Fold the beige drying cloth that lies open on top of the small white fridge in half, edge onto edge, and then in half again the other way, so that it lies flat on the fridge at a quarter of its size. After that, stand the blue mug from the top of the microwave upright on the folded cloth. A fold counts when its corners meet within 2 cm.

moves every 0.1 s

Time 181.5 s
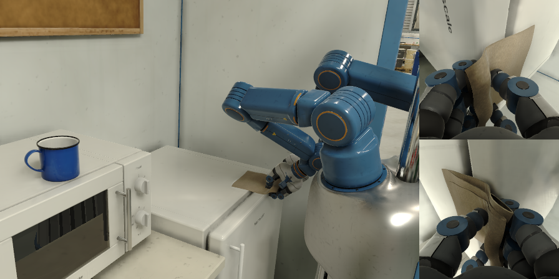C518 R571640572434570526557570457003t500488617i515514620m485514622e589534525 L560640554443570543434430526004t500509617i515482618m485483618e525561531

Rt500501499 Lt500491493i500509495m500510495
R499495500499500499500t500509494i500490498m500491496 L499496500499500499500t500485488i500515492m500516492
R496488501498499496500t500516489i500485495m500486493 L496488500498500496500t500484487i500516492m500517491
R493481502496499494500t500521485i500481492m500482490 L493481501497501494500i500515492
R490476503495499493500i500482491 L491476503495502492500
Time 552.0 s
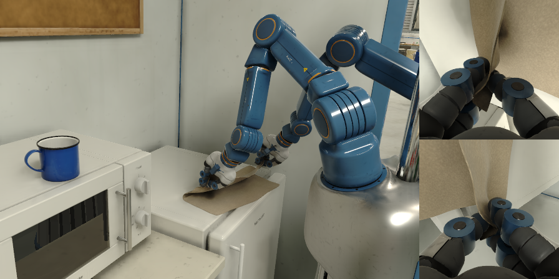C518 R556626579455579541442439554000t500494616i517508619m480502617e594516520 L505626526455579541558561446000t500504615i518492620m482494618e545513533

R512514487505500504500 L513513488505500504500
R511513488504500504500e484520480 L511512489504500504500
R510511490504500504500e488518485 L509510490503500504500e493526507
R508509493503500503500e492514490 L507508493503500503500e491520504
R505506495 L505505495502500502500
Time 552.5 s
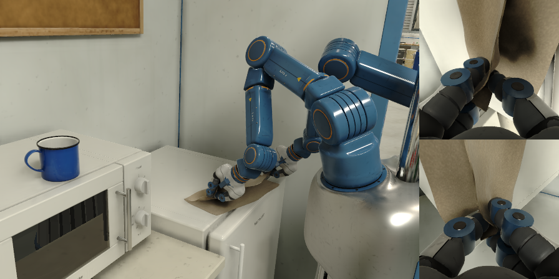C518 R562633574449572546446431549000t500494616i517508619m480502617e587526511 L510632521449573546554569451000t500504615i518492620m482494618e541528538

R503503497501500501500 L503503497
R501501499
hold
hold
hold
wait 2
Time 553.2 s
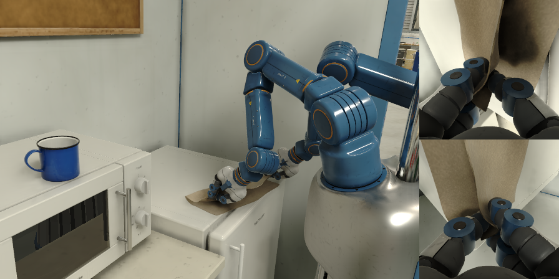C518 R562634573448572547447430548000t500494616i517508619m480502617e586527510 L511633520449572547553569451000t500504615i518492620m482494618e541530538

Le487494491
Le472488480
L500500499e468488476
Le470490475
Le471492473
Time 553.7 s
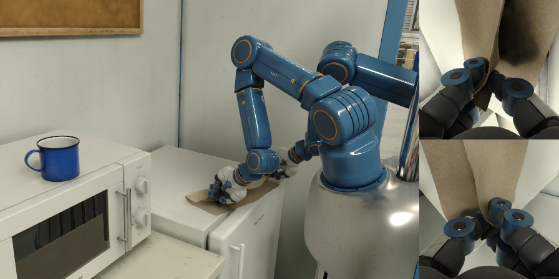C518 R562634573448572547447430548000t500494616i517508619m480502617e586527510 L511633520449572547553569451000t500504615i518492620m482494618e529525528

L500500500e478495479
R500501499 L500501499501500500500e490501492
R501504499 L502503499e497507500
R502506499501500501500 L503506498501500501500e497512503
R502507498 L503507497501500502500
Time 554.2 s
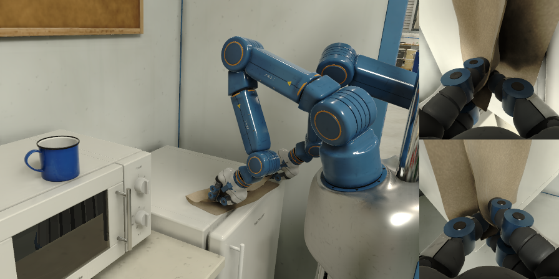C518 R563635573448571547448430548000t500494616i517508619m480502617e585529510 L512635520448571547553570452000t500504615i518492620m482494618e523527523

R502506497502500502500 L502506497
R503504496502501502500 L502504498501501501500
R504503496501502501500 L501502499502502501500
R504501495501503501500 L501500499501503501500
R506501493501503501500 L500500499500503500500
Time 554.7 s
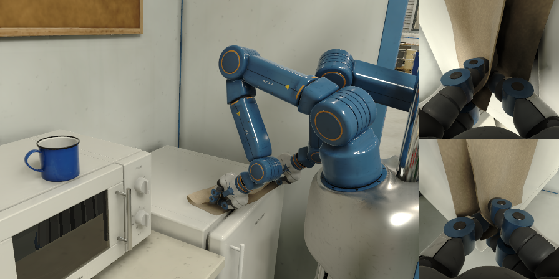C518 R564638571447569550451427548000t500494616i517508619m480502617e584532507 L513637519448569550550572452000t500504615i518492620m482494618e522532524

R507501492501503501500 L501500499501503500500
R507501492501504501500 L501500499501503500500e494502495
R507500491501504500500 L500500499500503501500e492500493
R507500490500503500500 L499500499500503501500e491500491
R507500491500502500500 L500500500501503500500e491500491
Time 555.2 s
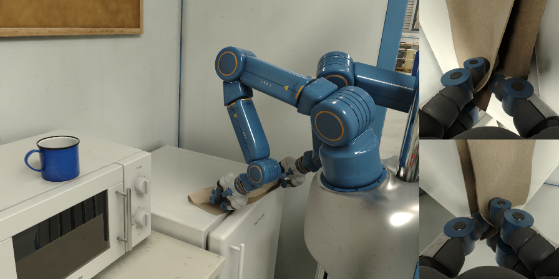C518 R568638567450567554454426549000t500494616i517508619m480502617e583533502 L513637519450569553547573450000t500504615i518492620m482494618e519532521

R505500495501502501500 Le493499493
R503500497 L500499500500501500500
Le497499496
hold
hold
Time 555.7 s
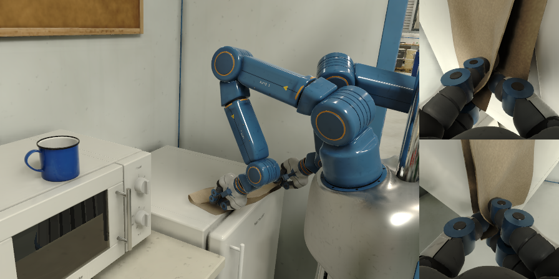C518 R570638565450566556456425550000t500494616i517508619m480502617e582534500 L513637519451568555545573449000t500504615i518492620m482494618e516532519

hold
R498497502499499499500 L500498501499499500500
R496493505498498499500 L498495502499498499500
R493488509498497498500 L496490505498497498500
R489484513497496497500 L494487506497496497500
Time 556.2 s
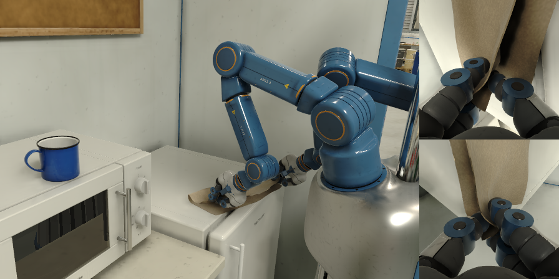C518 R568636566450568554454427550000t500494616i517508619m480502617e584530503 L512635519451569553547572449000t500504615i518492620m482494618e518527518

R487482515496495496500 L492485508497495497500
R486482516495494496500e514476519 L490485509497495497500
R485484516495496496500e515478520 L489485511496496497500
R484485516495498496500 L488485511495498496500
R483484517495499495500 L488486512495499495500
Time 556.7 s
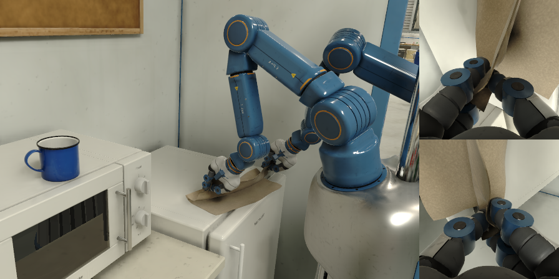C518 R559627575452577543444436552000t500494616i517508619m480502617e591517515 L506627525453576544556564448000t500504615i518492620m482494618e524509513

R483485518495500495500 L487486513495500495500
R482486517495500495500 L485486514494500495500
R483488516495500495500 L485487514495500495500
R487490513496500496500 L489491511497500496500
R492494508 L493495507498500497500
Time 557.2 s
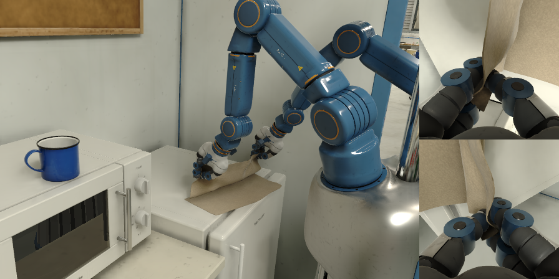C518 R551620583460584537438445557000t500494616i517508619m480502617e603511531 L499620532459583537562555444000t500504615i518492620m482494618e529498506

R498499502 L498498502499500499500
R502502497501500501500 L502502497501500501500
R507507492502500502500 L507506493502500502500
R509510489503500503500 L510509490503500503500
R512512488503500504500 L511512488503500504500
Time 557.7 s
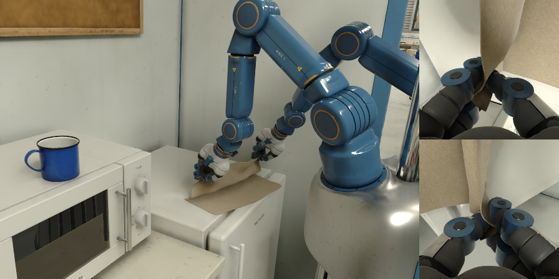C518 R552622582458583538439444556000t500494616i517508619m480502617e599512527 L500622530459583538561556444000t500504615i518492620m482494618e528500508

R513513487504500504500 L512513488504500504500
R514514487505500504500 L513513488504500504500
R514514486504500504500e479520473 L513513486504500504500
R514514486504500504500e482521477 L513513487505500505500
R513514487505501504500e485521482 L512513488505500505500
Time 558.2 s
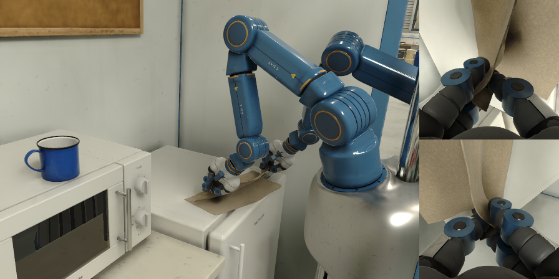C518 R559629576452577543443436552000t500494616i517508619m480502617e589521513 L507629524453577543557564448000t500504615i518492620m482494618e523513515

R511514490504501504500e488521487 L511512490504500504500
R508513492503500504500 L508512492503500503500
R506511494503500503500 L506510494503500503500
R505509495502500502500 L505508495
R503507497501500501500 L503506497501500501500
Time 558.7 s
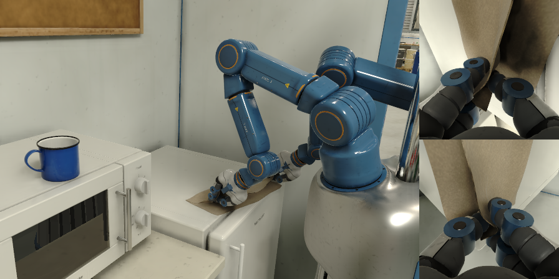C518 R564636571447570548448429548000t500494616i517508619m480502617e584531508 L512635520448570548552571453000t500504615i518492620m482494618e519528520

R501504499 L501504499
R500501499
hold
hold
R500500500
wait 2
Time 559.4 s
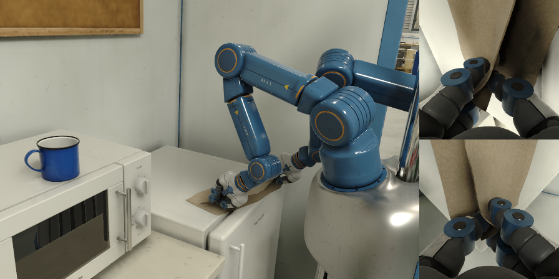C518 R564637571447570548449428547000t500494616i517508619m480502617e584532508 L512636520447570548552572453000t500504615i518492620m482494618e519529520

R500498500t500513490i499487492m502493495 L500498500t500490492i497511494m502507495
R500497500t500500497i499499497m502504500 L499497500499500499500t500502498i497500498m502496500
R499496500t500485500i498512499m503518501 L499496500499500498500t500517501i497488499m502485500
R499496500t500479500i498517499m505524502 L499496500500500497500t500521501i497484499m504484499
R500496500t500478500i498519499m506522501 L500497500499500496500t500521501i498482499m504481499
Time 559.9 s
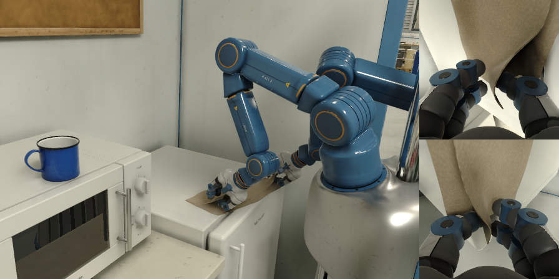C518 R564636571447570548449428547012t500482616i515516618m483515617e584531508 L512635520450572548554569452011t500518616i515484618m484484617e519526519

R501497500t500487500m503515500 L499498500499500495500t500513500m502487500
R501497500t500494500i500507499m501507500 L500498500499500494500i500493499
R501497499 L499498499500500494500i500497500
R502498498 L500499498501501493500m500499500
R503499496 L502499496501501492500
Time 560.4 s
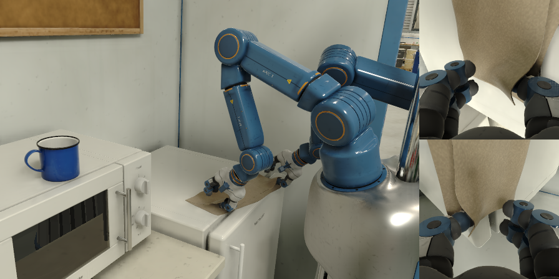C518 R565635571447570548449428547030t500473615i515525617m485525617e585529507 L512634520458577548561563452030t500527615i515475617m485474617e518520514

R505499495 L504499494501501490500
R507498493499500499500 L505499492502501489500
R508498492 L505499492502501489500
R508498491499500499500 L507500491502501489500
R508498491498500498500 L508500491501502488500
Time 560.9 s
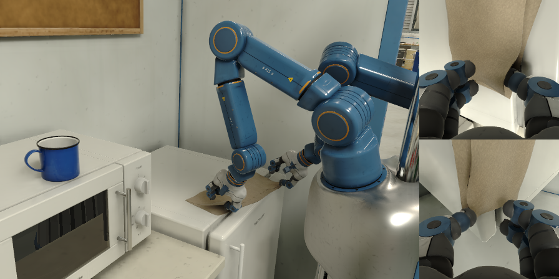C518 R568634567448571547448430548030t500473616i515526617m485525617e585527506 L514634516474582552571552453030t500527615i515474618m485475617e513515503

R509497491e501494495 L508498491501503487500
R509494491499500499500e501493494 L507495492501503487500
R508491492499500499500e502490494 L507493492500503487500
R507488493499500499500 L506489494499504488500
R506485494498500498500 L505486496498505488500
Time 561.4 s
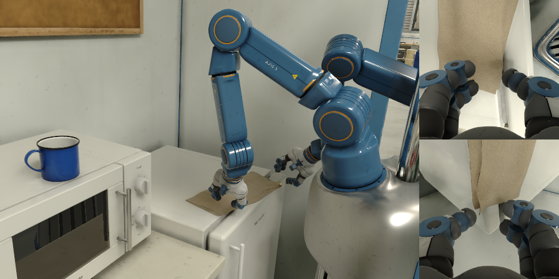C518 R573629562450574545446433550030t500473616i515526617m485525617e586522503 L519630511500585553579533448030t500527615i515474618m485475617e512508491

R504481496497500497500 L504483497498505488500
R503479498496500496500 L503481497497505489500
R502478499496500496500 L502479498496505491500
R502478499497500496500 L502479499497504494500
R502482499498500497500 L502483500499502495500
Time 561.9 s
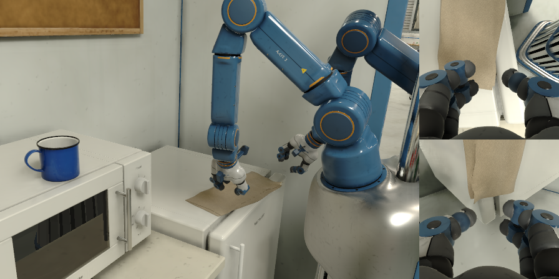C518 R575618561456580541441440554030t500473616i515526617m485525617e595506504 L520619510518586548579517441030t500527615i515474618m485475617e518497482

R501487499498500498500 L501488499500501496500
L500494500500501498500
L501498500
hold
R500499500
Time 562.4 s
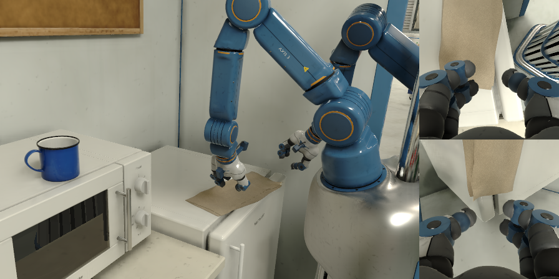C518 R575616561457581540440441555030t500473616i515526617m485525617e598502505 L520617510520585548579515440030t500527615i515474618m485475617e520494481

R499499500t500497500i500503500m500504500 L500500500
R495502503499500499500t500493500i500507500m500507500e500501503
R490505507497500497500m500507500e502501511
R482509513494500494500e508501526
R474512518491500492500e516502544
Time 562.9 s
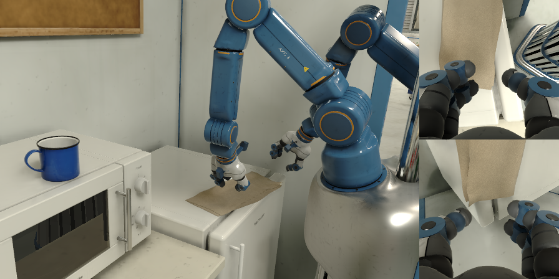C518 R568619565462586534437449558043t500466616i515532617m485532617e599503511 L520617510520585548579515440030t500527615i515474618m485475617e520494481

R472515521490500490500
R472515522490500489500
R475514520490500489500
R480513518490500490500
R484514513489500490500
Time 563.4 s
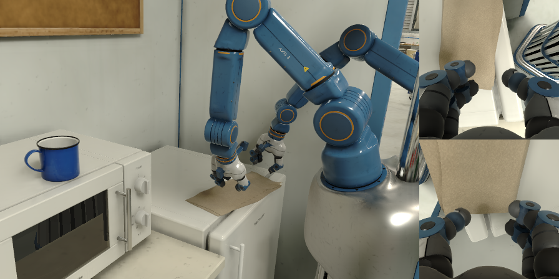C518 R555626575480596520429472565044t500466616i515532617m485533617e612514544 L520617510520585548579515440030t500527615i515474618m485475617e520494481

R488515509490500491500
R492515506494500494500
R495515504
R496515503
R497513503500500501500
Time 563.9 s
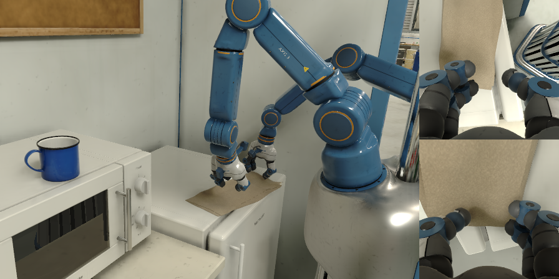C518 R551634578489599510427485567044t500466616i515532617m485533617e611530551 L520617510520585548579515440030t500527615i515474618m485475617e520494481

R499510501
R500506500
R500505500
R500505500
R500505500
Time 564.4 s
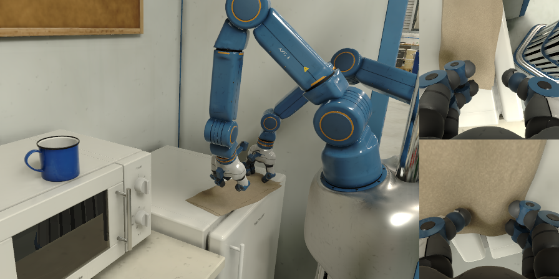C518 R550639579489599510427485567044t500466615i515532617m485533617e610533552 L520617510520585548579515440030t500527615i515474618m485475617e520494481

R500504500
R501504499t500500501
R503504498
R504504496
R506503495t500498501
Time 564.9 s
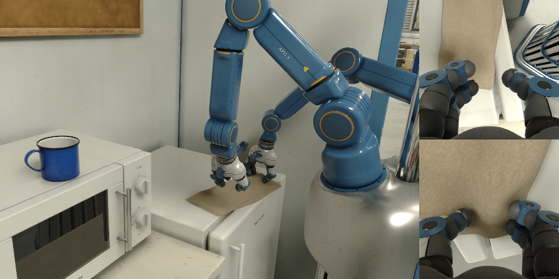C518 R551639578489599510427485567041t500469615i515532617m485533617e610532552 L520617510520585548579515440030t500527615i515474618m485475617e520494481

R507503493t500496502
R508503492t500495502
R509503491t500494502
R509503491
R507503492t500493502
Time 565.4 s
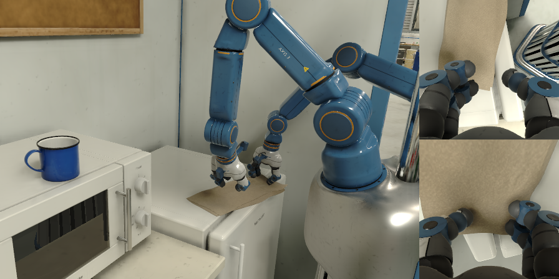C518 R555639575488599510427485567041t500469615i515532617m485533617e611528551 L520617510520585548579515440030t500527615i515474618m485475617e520494481

R506503494t500493502
R505503495t500492502
hold
R502501498t500492501
R502499499
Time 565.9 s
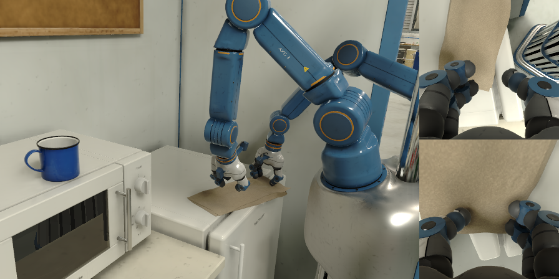C518 R557639573489599510427485567046t500464616i515532617m485533617e611527550 L520617510520585548579515440030t500527615i515474618m485475617e520494481

R502498499
R501496499501500501500
R502490497502500502500t500499500m500499500
R503486496503500503500t500506498i500497499m500497499
R505484494504500503500t500511497i500494498m500493498
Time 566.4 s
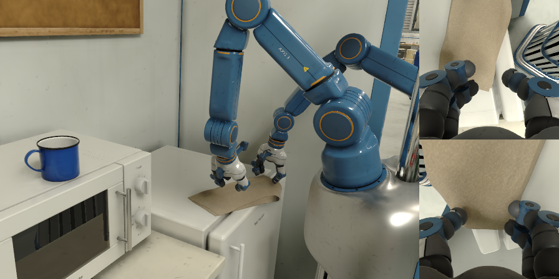C518 R558635572486598512428481567048t500461616i515532617m485532617e611521548 L520617510520585548579515440030t500527615i515474618m485475617e520494481

R508483493504500503500t500514496i500491498m500491498
R509482491505500505500t500500501i500501501m500501501
R512483490507500507500t500497501i500505501m500505501
R519484487510500510500t500495502
R525484484511500512500i500504501
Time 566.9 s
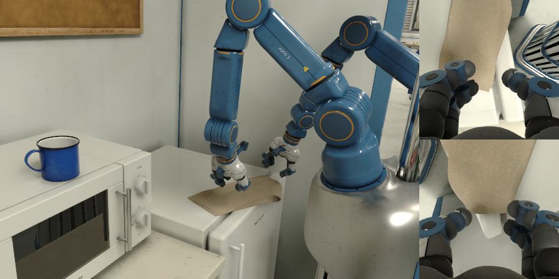C518 R566625566472592526432462562042t500467616i515532617m485531617e606506531 L520617511520585548579515440030t500527615i515474618m485475617e520494481

R529480483512500512500
R531480486512500512500
R525485491510500509500
R517492494506500505500
R508497497503500502500
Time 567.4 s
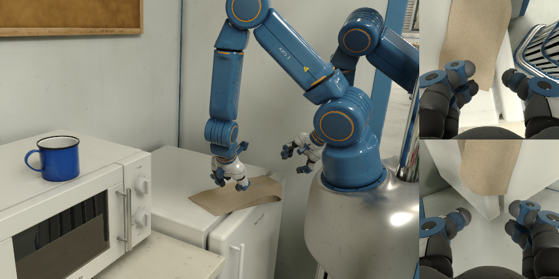C518 R579617560457581539440442555044t500466616i515533617m485532617e595505503 L520617510520585548579515440030t500527615i515474618m485475617e520494481

hold
hold
hold
hold
hold
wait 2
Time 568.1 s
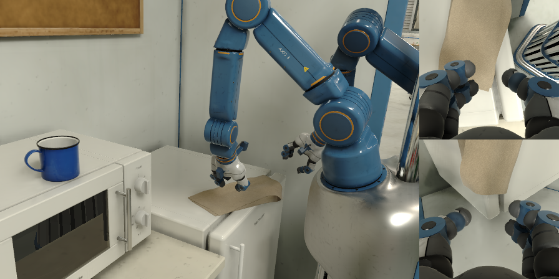C518 R579617560457581540440441555044t500466616i515533618m485533617e595506502 L520617510520585548579515440030t500527615i515474618m485475617e520494481

R500501499499501502500t500494500i500505500m500505500 L500500502499498500500
R501501499499502503500t500492500i500508500m500508500 L501500505498495500500
R503501499498503505500 L502500511497491500500
R503502499496505507500 L502499516496488501500
R504503499495506509500 L503499518495485501500
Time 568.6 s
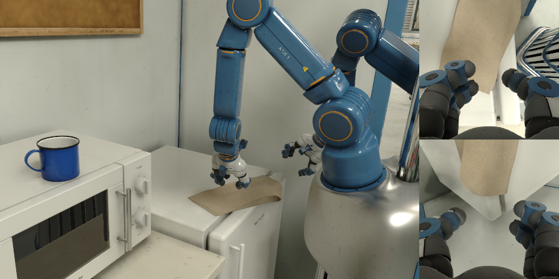C518 R580618560453579539448439560058t500459616i515540618m485539617e595506505 L520617515514587546586513450030t500527615i515474618m485475617e522493482

R505503498494507511500e502504517 L503499519495484501500
R505504498493508512500e502506518 L503500519495483500500
R504504498493509512500e503506520 L504500518494483500500
R505504499493509512500 L504500518494483501500
R505504499493508513500 L504499518494483501500
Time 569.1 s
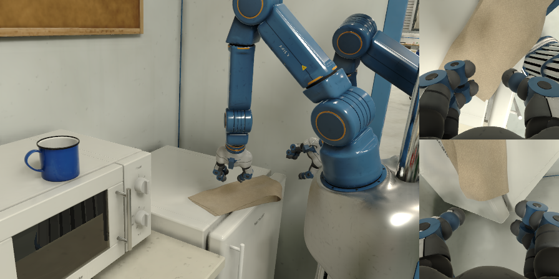C518 R583620559442573537471440574060t500458616i515541618m485540617e597509516 L522617525500592539597509478030t500527615i515474618m485475617e527491491

R504505499494508513500 L504500518495483501500
R503505499494509512500 L504500518495483501500
R503505499492509512500 L504500517494482501500
R504504500491508512500e508510524 L505500517494482500500
R504504501490508511500 L505500517495483500500
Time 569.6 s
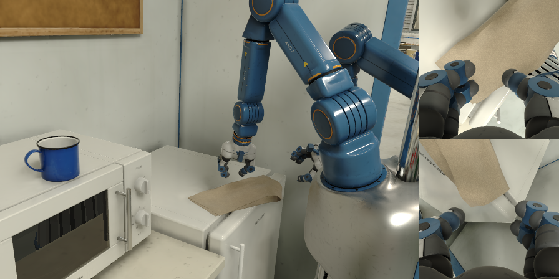C518 R585623559433564537498448585060t500458616i515541618m485540617e600514529 L524617535489596527599509510030t500527615i515474618m485475617e539490506

R503505501489509511500 L505500516495484500500
R502505501489509511500 L506501517496484499500
R503505501489508511500 L507502518497484497500
R503505502488509511500 L507504518497484496500
R502504501488509511500e513511519 L508506519496484496500
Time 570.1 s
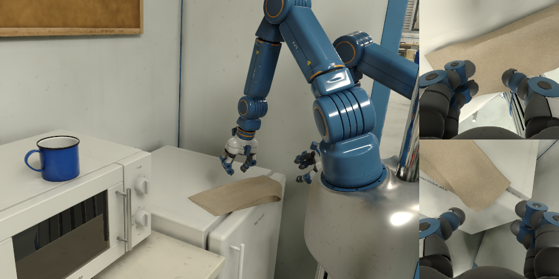C518 R586626560427558535521470593060t500458616i515541618m485540617e607519543 L527619545486598516592507539030t500527615i515474618m485475617e550492517

R502505501489508511500e512512518 L509507519496484497500
R502506501489508511500e514514519 L509508518497485497500
R502505501488509512500e515514519 L509509518497485496500
R501505501488509511500 L509510517497485496500
R500506500487508510500 L507511514497485497500
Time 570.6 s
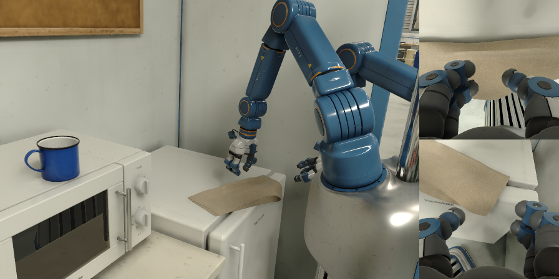C518 R587629561421550536540498591060t500458616i515541618m485540617e614526553 L532623555490599505577504564030t500527615i515474618m485475617e556499527

R500507500486507510500 L506512512497484497500
R500507499486507511500 L505512509497484496500
R500507500487507510500e514515513 L503512506498485496500
R500508500486507510500e514515512 L501512503498488497500
R500508499486507510500e514517511 L501513501498491498500
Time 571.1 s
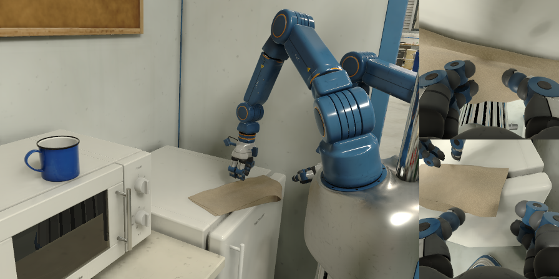C518 R587632561418546534549527583060t500458616i515541618m485540617e622534561 L534630560496600499558503582030t500527615i515474618m485475617e558507534

R501508499486507510500e515516511 L501514500499493499500
R501509500486507510500e516516511 L500514500500495499500
R500509500486507510500e517519510 L500511500500497499500
R500509500486507510500e516518509 L500506499
R500509499486506510500e514519507 L500505499
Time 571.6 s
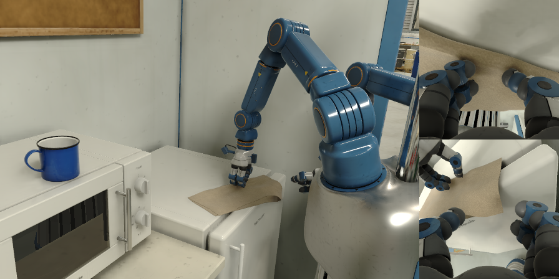C518 R587638561414539534551560561060t500458616i515541618m485540617e631544567 L534637560498600497549503587030t500527615i515474618m485475617e556512537

R500510499486506510500e514517507 L500505500
R500510499485506510500e515519506 L499504500
R500510500485506509500e514517505 L500503500
R499511499484506509500
R498512498484506509500
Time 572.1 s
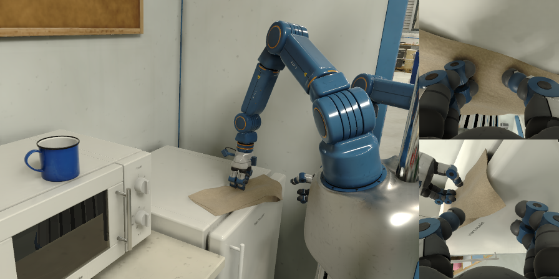C518 R587644560412534533545583534060t500458616i515541618m485540617e638554570 L534639560498600497549503587030t500527615i515474618m485475617e556514538

R498512498485506509500 Lt500500501
R497512497485506509500
R497512497485506509500
R498511498486506509500e509520499
R498510498487505508500e506518498
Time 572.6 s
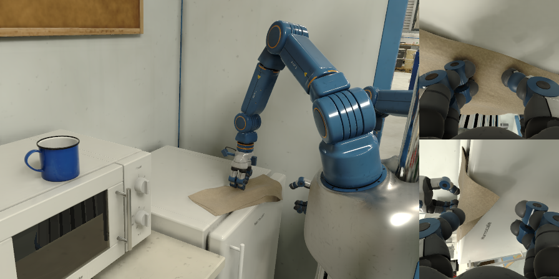C518 R585650559411530534534594506060t500458616i515541618m485540617e645565571 L534639560498600497549503587030t500527616i515474618m485475617e556514537

R498508498490504506500
R499506498493503504500
R500504499496502502500
hold
hold
